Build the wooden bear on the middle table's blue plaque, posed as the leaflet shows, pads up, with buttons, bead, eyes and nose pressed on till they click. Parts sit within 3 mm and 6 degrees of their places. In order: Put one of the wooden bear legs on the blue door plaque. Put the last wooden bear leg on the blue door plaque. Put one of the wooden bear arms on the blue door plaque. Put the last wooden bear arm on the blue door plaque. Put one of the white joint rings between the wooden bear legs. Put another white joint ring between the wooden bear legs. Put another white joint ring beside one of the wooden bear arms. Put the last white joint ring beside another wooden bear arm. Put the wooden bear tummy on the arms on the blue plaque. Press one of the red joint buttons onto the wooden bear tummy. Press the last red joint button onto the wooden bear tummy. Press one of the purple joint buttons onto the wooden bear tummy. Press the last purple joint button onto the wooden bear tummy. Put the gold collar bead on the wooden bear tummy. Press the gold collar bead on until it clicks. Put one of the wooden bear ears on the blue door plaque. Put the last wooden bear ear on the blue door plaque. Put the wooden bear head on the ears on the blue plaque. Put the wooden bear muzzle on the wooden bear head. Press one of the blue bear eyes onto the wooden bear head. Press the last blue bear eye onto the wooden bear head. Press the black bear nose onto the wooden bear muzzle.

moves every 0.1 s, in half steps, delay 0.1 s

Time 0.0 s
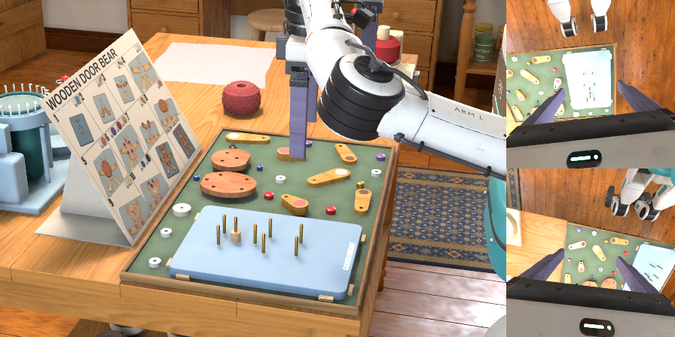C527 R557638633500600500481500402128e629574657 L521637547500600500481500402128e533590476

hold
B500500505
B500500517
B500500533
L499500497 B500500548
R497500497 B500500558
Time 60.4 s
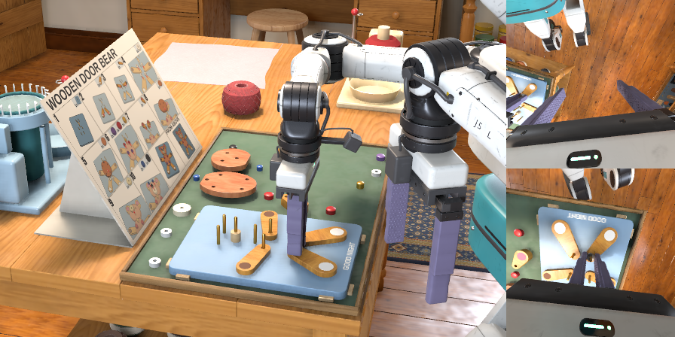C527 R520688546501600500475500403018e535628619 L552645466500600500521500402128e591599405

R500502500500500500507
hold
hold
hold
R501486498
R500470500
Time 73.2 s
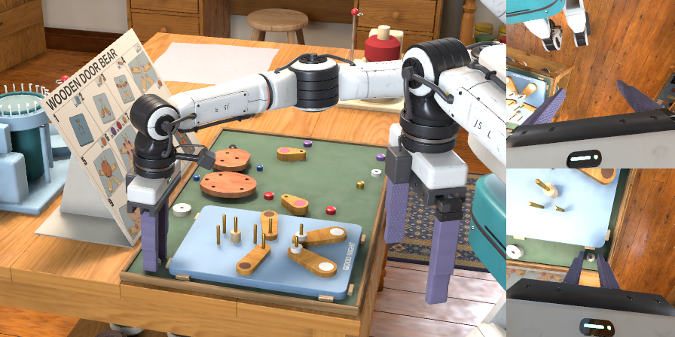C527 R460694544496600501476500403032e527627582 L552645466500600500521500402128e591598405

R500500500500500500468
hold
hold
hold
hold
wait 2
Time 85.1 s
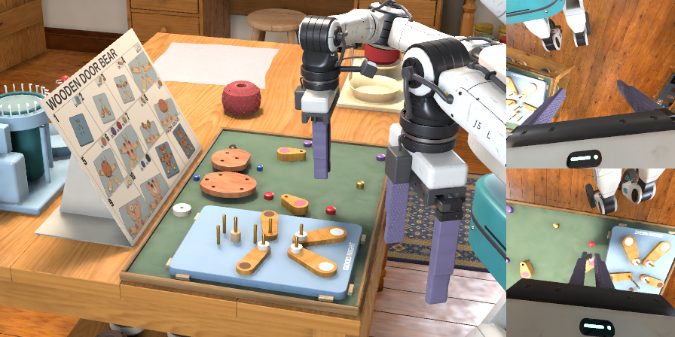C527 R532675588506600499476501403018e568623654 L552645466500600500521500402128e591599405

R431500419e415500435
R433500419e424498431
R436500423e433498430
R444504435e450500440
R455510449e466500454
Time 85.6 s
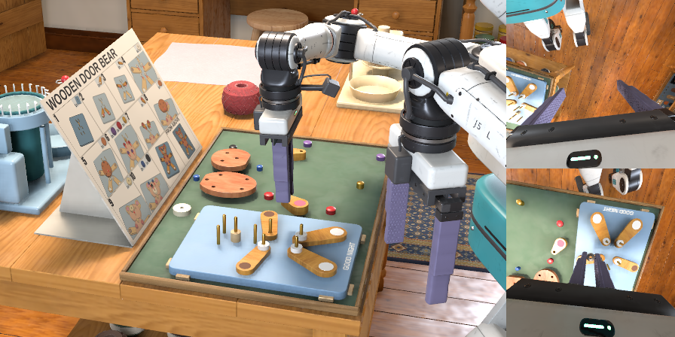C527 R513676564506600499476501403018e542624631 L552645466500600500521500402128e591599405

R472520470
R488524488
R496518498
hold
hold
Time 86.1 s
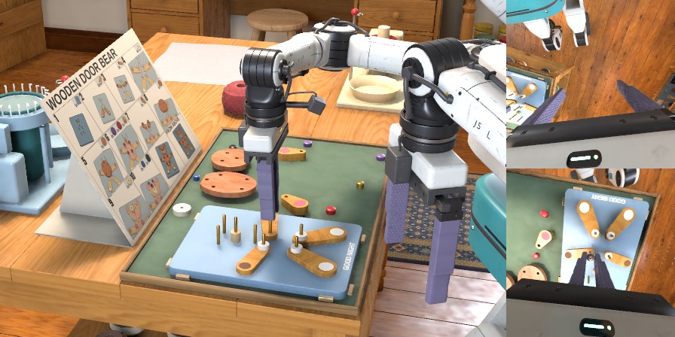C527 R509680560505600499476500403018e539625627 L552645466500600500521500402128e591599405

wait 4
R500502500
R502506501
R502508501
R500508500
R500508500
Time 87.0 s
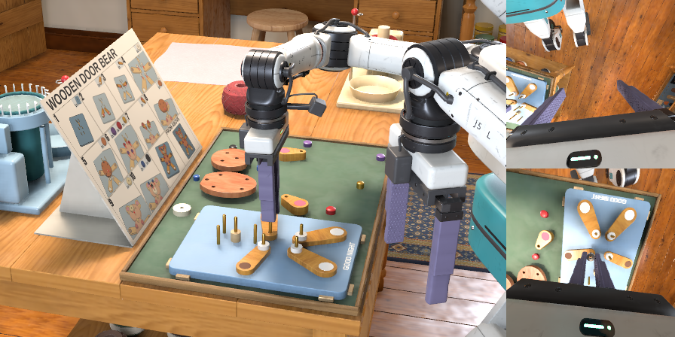C527 R510681560505600499476500403018e540625627 L552645466500600500521500402128e591599405

R500508500
hold
R500502500
hold
hold
R500506500
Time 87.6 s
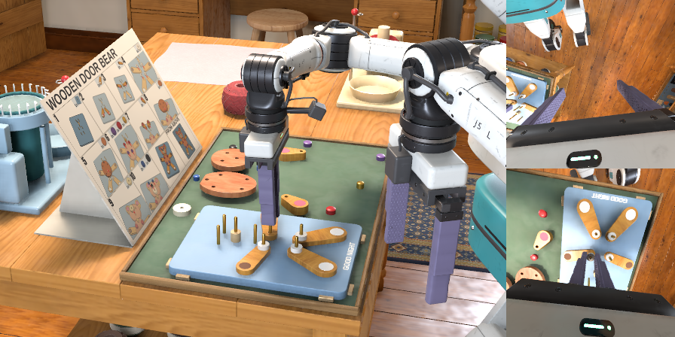C527 R510682560505600499476500403018e540626627 L552645466500600500521500402128e591599405

R500514500
R500522500
R500522500
R500518500
R500512500
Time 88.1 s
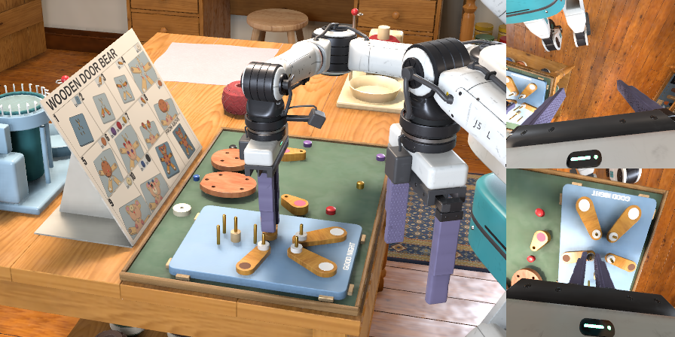C527 R510687560505600499476500403018e540628627 L552645466500600500521500402128e591599405

hold
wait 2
R500500500500500500510
R500500500500500500507
hold
hold
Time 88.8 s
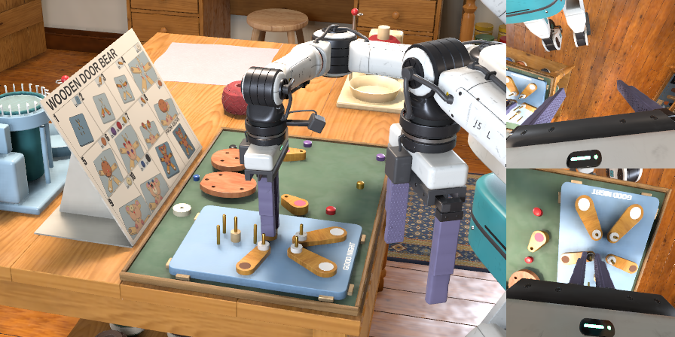C527 R510688560505600499476500403022e540628628 L552645466500600500521500402128e591599405

hold
hold
R500492500
R500480500
R498462504
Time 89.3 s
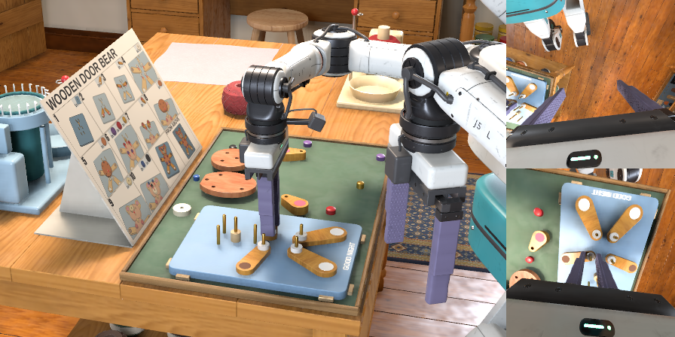C527 R510686560505600499476500403025e540628628 L552645466500600500521500402128e591599405

R496444509
R490446526
R479468552
R469488574499500502540
R463498591501500503540
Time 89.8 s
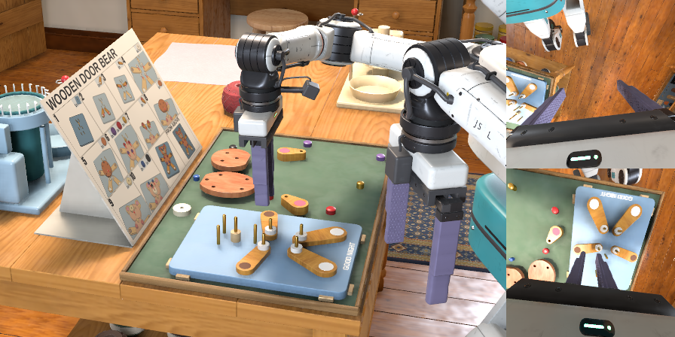C527 R505675571505600498476499403025e544624633 L552645466500600500521500402128e591599405

R462500599501500503540
R460500603501500503540
R459502600503500503540
R460502598503500503533
R463516587
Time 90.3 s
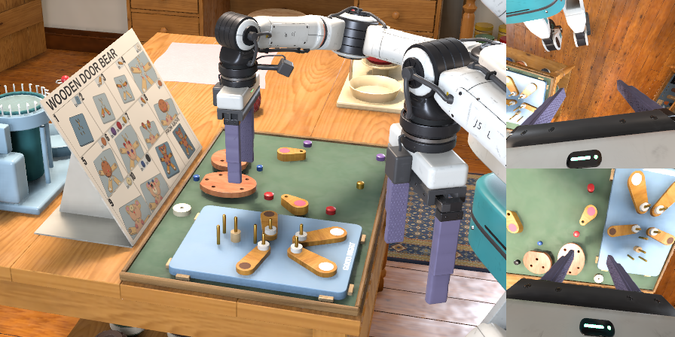C527 R494676599502600499476500403099e552624642 L552645466500600500521500402128e591599405

R471540568501500503500
R482550545
R491542520501500503500
R498528505
hold
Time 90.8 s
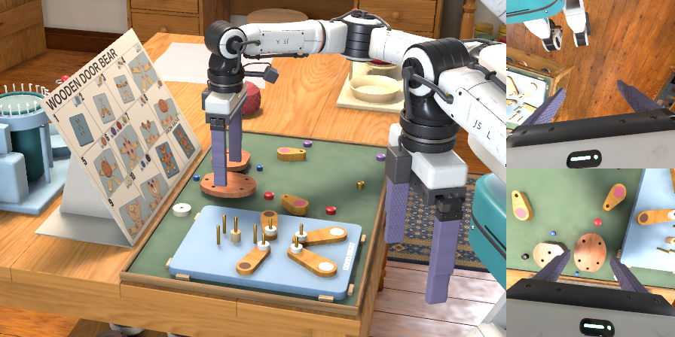C527 R490685609501600499476499403098e555626644 L552645466500600500521500402128e591599405

hold
R500500500
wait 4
R500506500
R500514500e503496503
R499520502500502500500
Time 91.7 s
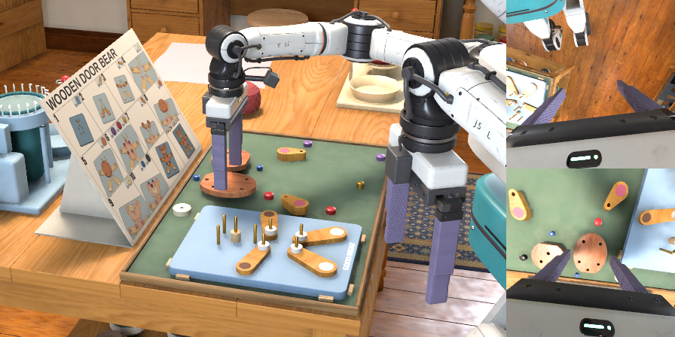C527 R490688610501600499476500403098e556627645 L552645466500600500521500402128e591599405

R497520501
R500518500
R500516500
hold
hold
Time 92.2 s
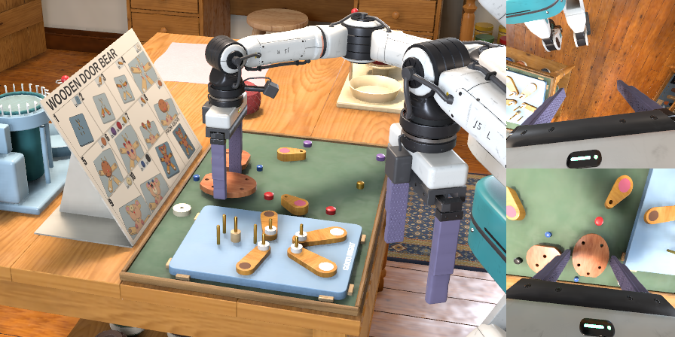C527 R490692610501600499475500403098e556627645 L552645466500600500521500402128e591599406

R501500498500500500474
hold
R500500500
hold
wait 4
R500486500e502484501 Le499492497
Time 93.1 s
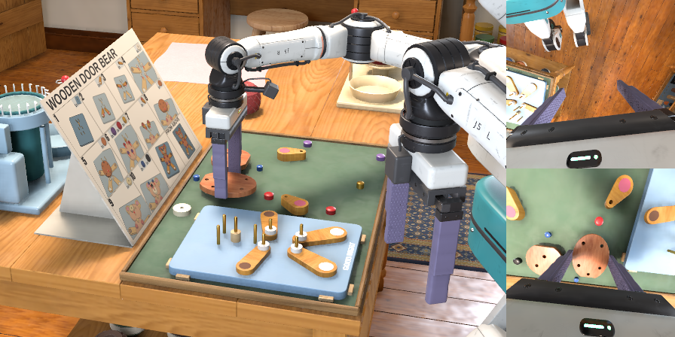C527 R490692610501600499475500403086e556628645 L552645466500600500521500402128e591599406

R500470500
R502448495
R506434487
R515436463
R526452437
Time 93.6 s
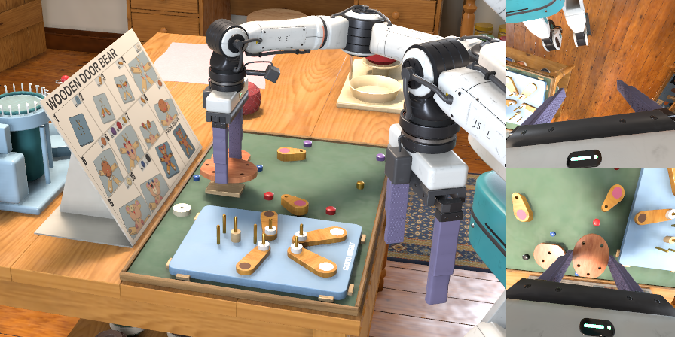C527 R491680607501600499475499403086e555623644 L552645466500600500521500402128e591598405

R534474421
R538492412500500500500
R539500408
R538502405
R538500405
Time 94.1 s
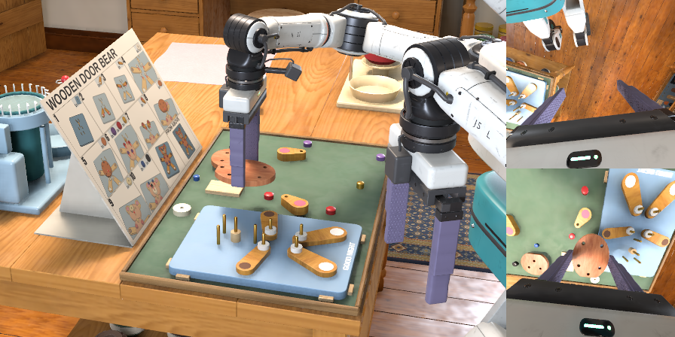C527 R500675584500600500475500403086e548622638 L552645466500600500521500402128e591598405

R540500406e467494461 Le500500500
R539500408e465494456
R538500412e465498451
R532506424e471500456
R524512443
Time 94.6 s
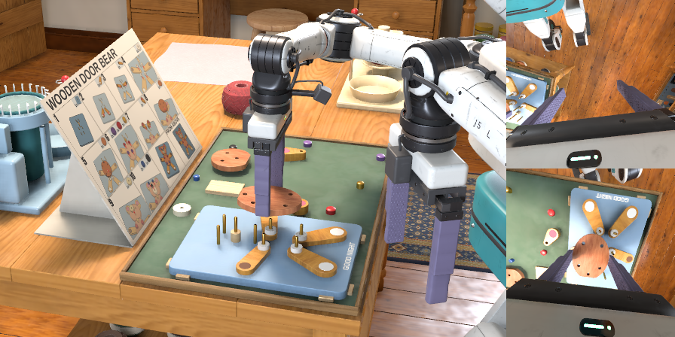C527 R511675559500600500475500403086e539621626 L552645466500600500521500402128e591598405

R513518466
R507522485
R502516496
hold
hold
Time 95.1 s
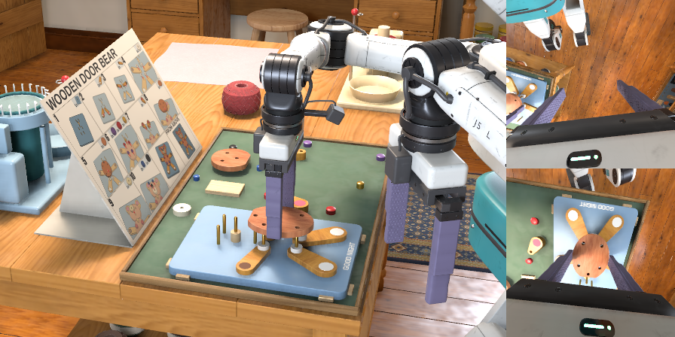C527 R514679552500600500475500403086e537623623 L552645466500600500521500402128e591598405

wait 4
R500504500
R500508500
R500508500
R500508500
R500508500
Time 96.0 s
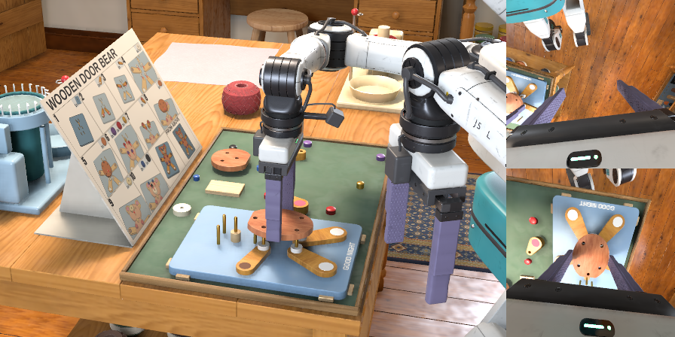C527 R513681553501600500475500403086e537624623 L552645466500600500521500402128e591598405

R500508500
hold
hold
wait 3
R500508500
R500518500
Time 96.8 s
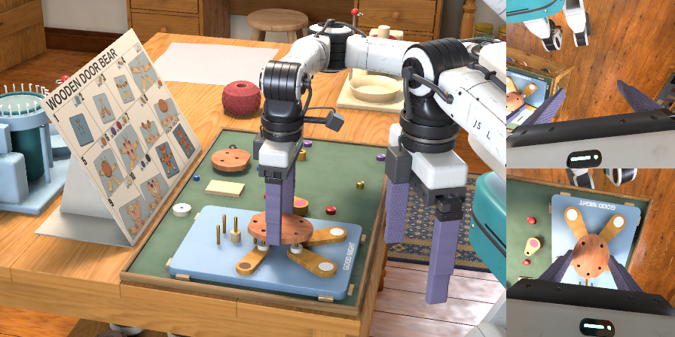C527 R513682553500600500475500403086e537625623 L552645466500600500521500402128e591598405

R502518501
R502512501
R500506500
hold
hold
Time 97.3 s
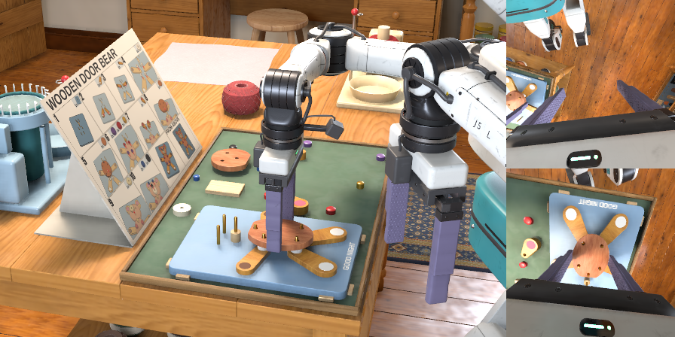C527 R514686553501600500475500403086e538626624 L552645466500600500521500402128e591598405

R500502500500498500510
R500502500500498500506
hold
hold
R500498500
R498488499
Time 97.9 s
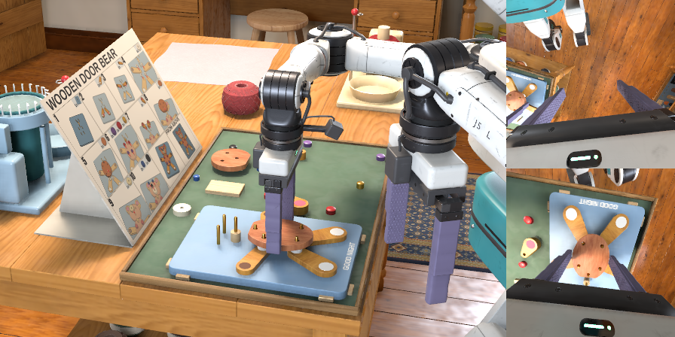C527 R514686553501600500476500403092e538626623 L552645466500600500521500402128e591598405

R500476500
R505460504
R511450514
R521462531
R534482551500502500460
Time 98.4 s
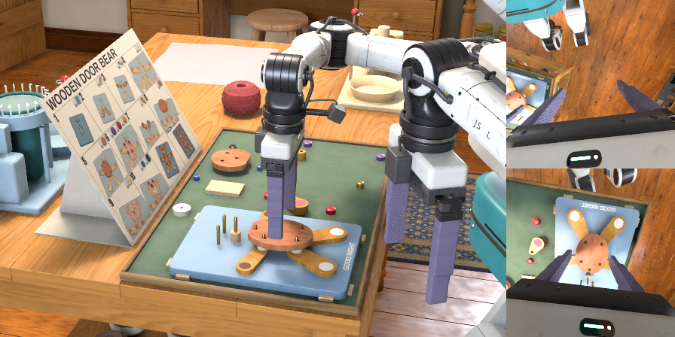C527 R515678554501600500476500403092e538623624 L552645466500600500521500402128e591598405

R545494566500502500460
R551498576500500500460
R554500579
R557502578501500498460
R553510577501500498477
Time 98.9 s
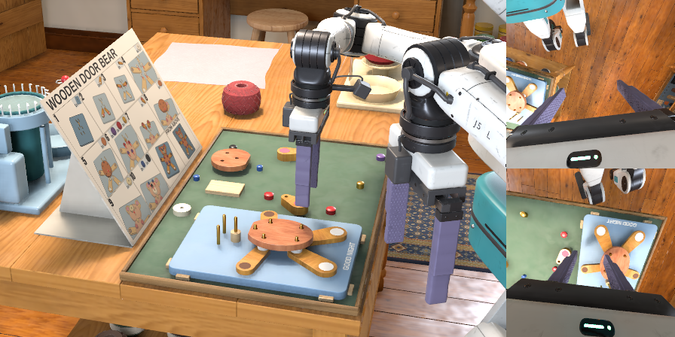C527 R528675574499600499475499403052e557622646 L552645466500600500521500402128e591598405

R549520571
R538538552
R523554532
R510548516
R504532506
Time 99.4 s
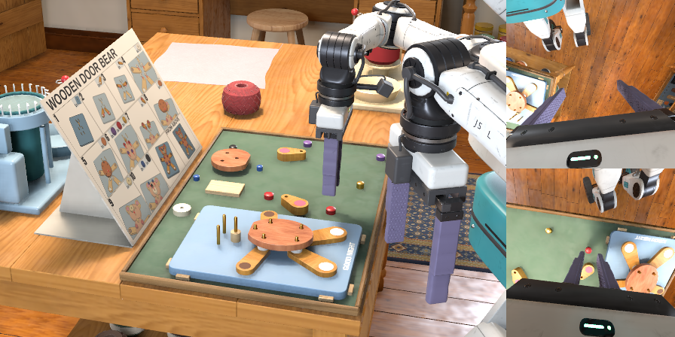C527 R539685589500600499475499403031e573624656 L552645466500600500521500402128e591598405

R499514502
R500504500
hold
hold
R500500500
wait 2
R500508500
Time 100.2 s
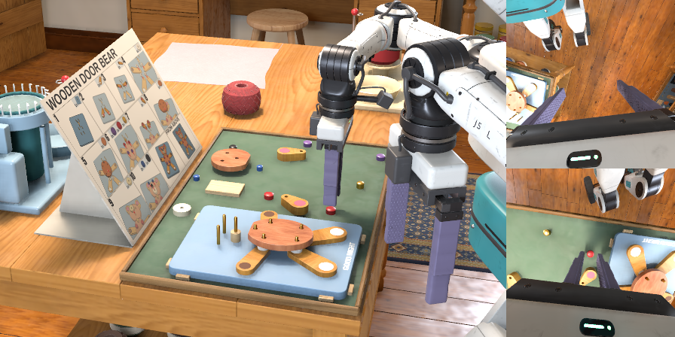C527 R539688589500600499475499403031e573624656 L552645466500600500521500402128e591598405

R500516500
R497522501
R497524501
R500522500
R501516498
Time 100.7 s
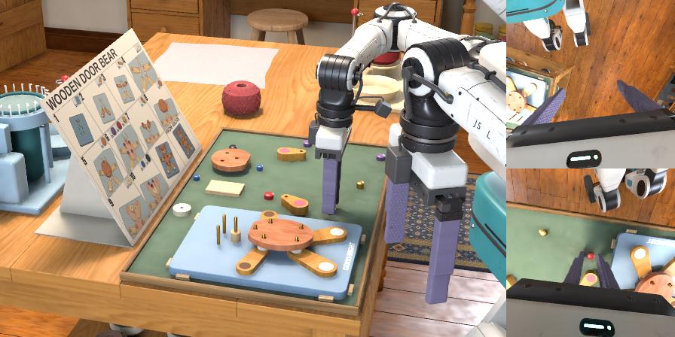C527 R539693589500600499475499403031e573625656 L552645466500600500521500402128e591598405

R500508500
R500502500
hold
R500500500500500500469
hold
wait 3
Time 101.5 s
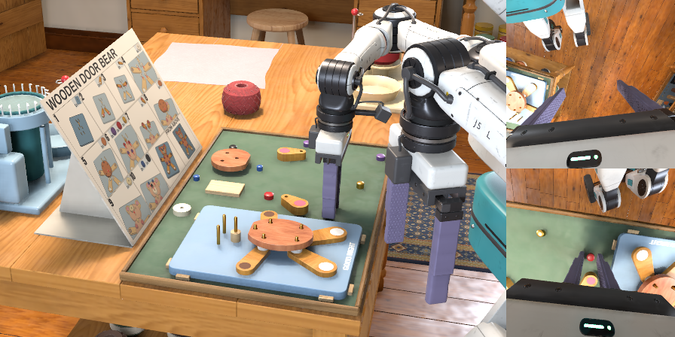C527 R539694589500600499475499403020e573626656 L552645466500600500521500402128e591598405

hold
hold
hold
R500486500
R500470500
R497446497
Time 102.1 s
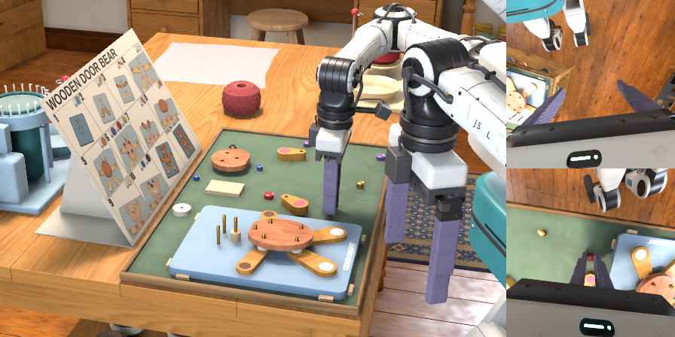C527 R539691589500600499475499403017e573625656 L552645466500600500521500402128e591598405

R492426490e476484489
R475430469e444484473
R457446445e417490451
R444470429e405496438
R439490420e409498428
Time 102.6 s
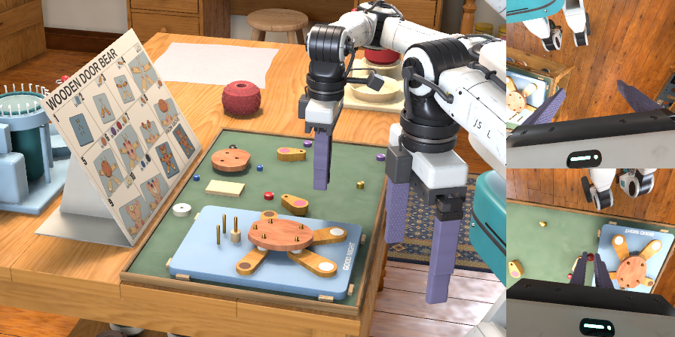C527 R530675578501600500475500403017e557622646 L552645466500600500521500402128e591598405

R436498418e418500424
R436500418e428500421
R436502418499500502500e437498421
R437502421e449496424 Le502498501
R445506433
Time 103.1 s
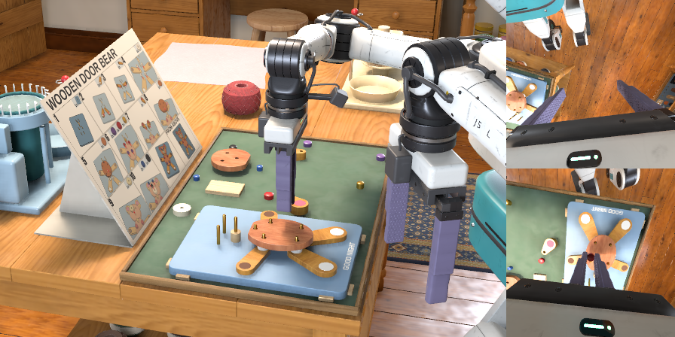C527 R514675557502600500475501403017e541622629 L552645466500600500521500402128e591598405

R458512448
R475520469
R488526488
R497518497
R500506500
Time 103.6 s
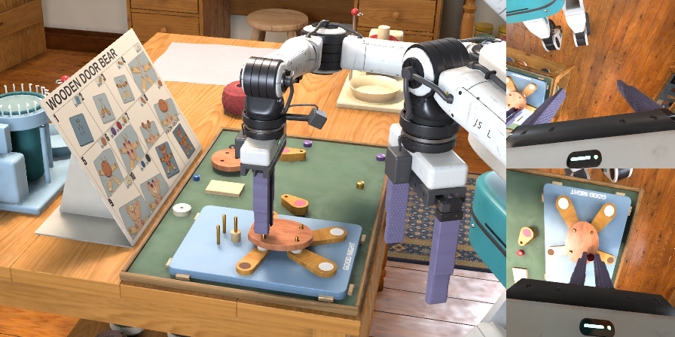C527 R506680548501600500475500403017e534623617 L552645466500600500521500402128e591598405

hold
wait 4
R500504500
R500508500
R500508500
R500508500
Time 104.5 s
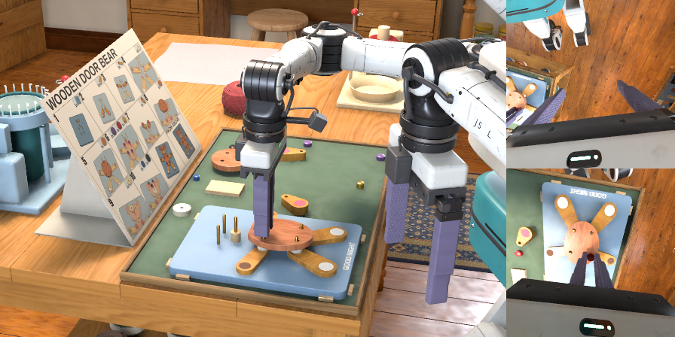C527 R506681548501600500475500403017e534624617 L552645466500600500521500402128e591598405

R500510500
R500510500
R500506500
hold
hold
R500508500
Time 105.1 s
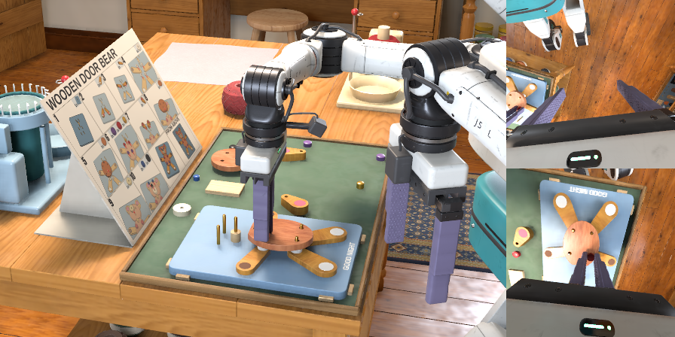C527 R506683548500600500475500403017e534625617 L552645466500600500521500402128e591598405

R500512500
R500514500
R500512500
R500508500
R500504500
R500500500
R500498500
R500496500
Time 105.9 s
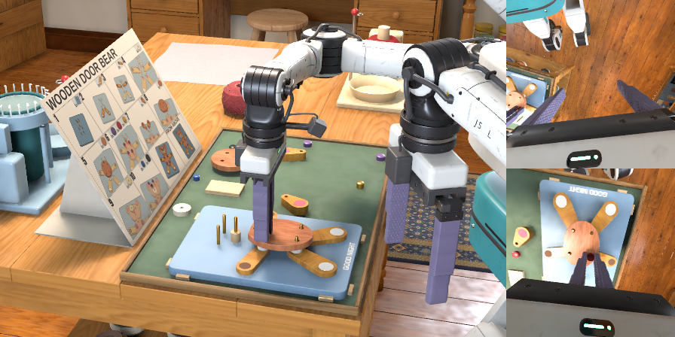C527 R506683548501600500475500403017e534625617 L552645466500600500521500402128e591598405

hold
hold
R500496500500500500510
R500496500500500500507
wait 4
R500494500
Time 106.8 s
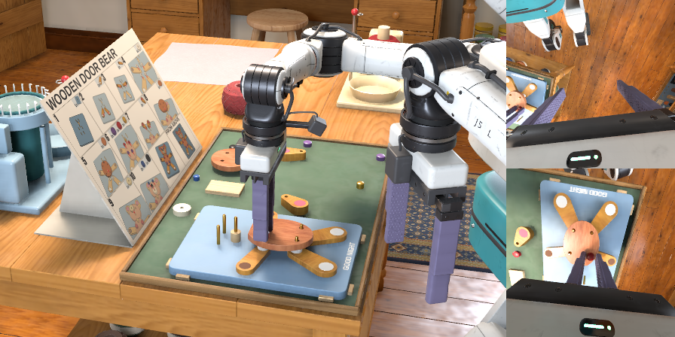C527 R506682548500600499475500403024e534624617 L552645466500600500521500402128e591598405

R500482500
R501472512
R502468529
R504476554
R505488577
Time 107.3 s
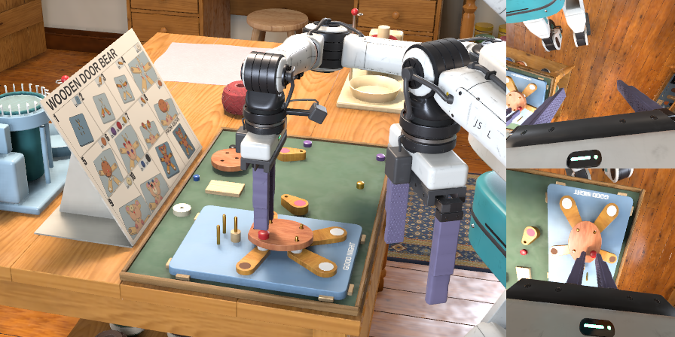C527 R506677551500600500475500403024e535622619 L552645466500600500521500402128e591598405

R506498593500500500507
R507500602
R508500604
R508502604
R506504604
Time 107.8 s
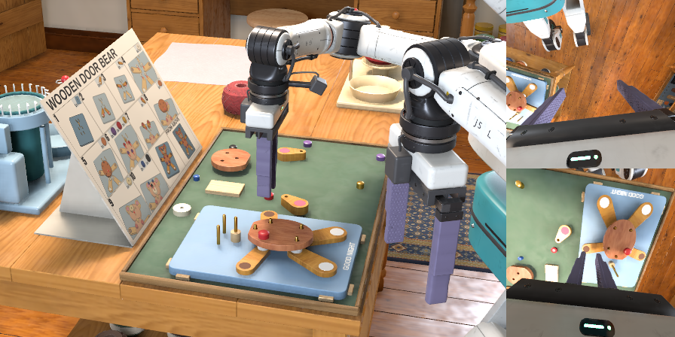C527 R508675576500600499475499403031e549623638 L552645466500600500521500402128e591598405

R505506601
R505524586
R504550563
R502558538
R502544516
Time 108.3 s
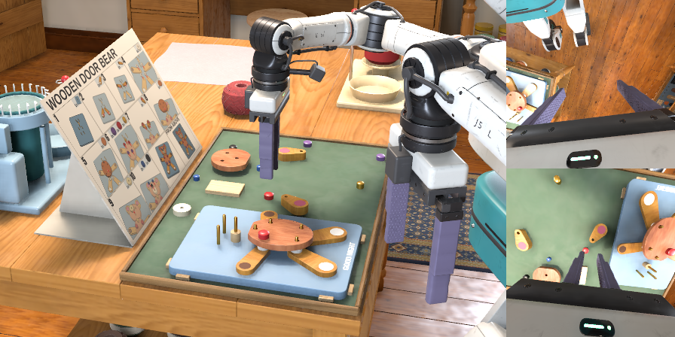C527 R510681601500600499475499403031e565624651 L552645466500600500521500402128e591598405

R498526504
hold
R501502498
hold
hold
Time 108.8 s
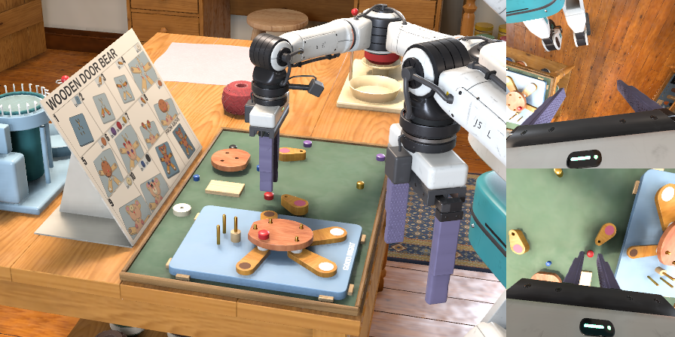C527 R510688603500600499475500403031e566625652 L552645466500600500521500402128e591598405

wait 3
R499508502
R499516502
R499522502
R497524501
R500522500
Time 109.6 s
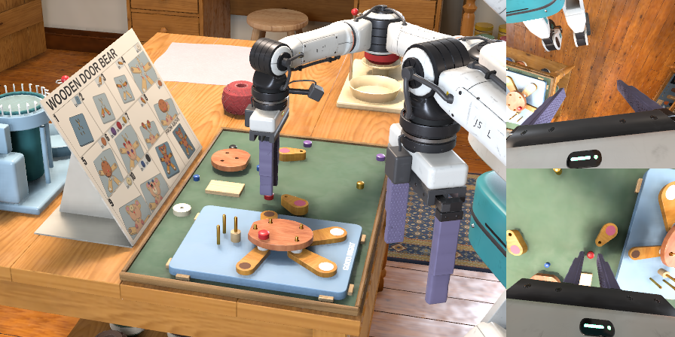C527 R510692603500600500475500403031e566626652 L552645466500600500521500402128e591598405

R500516500
R500508500
hold
hold
R500500500500500500469
hold
